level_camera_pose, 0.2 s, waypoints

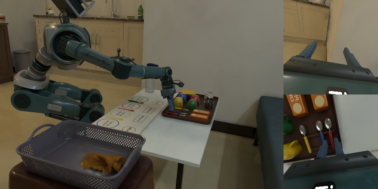R 194 491 1280, 25 96 -10, -38 1 -93, 23. L -102 345 2045, 45 0 89, 89 6 -45, 88. Base. Camera 543, 1 31 95, 100 -4 0
R548623570525596490462501407023 L474586761545500589589506455088 B500500500

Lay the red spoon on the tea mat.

R549627570
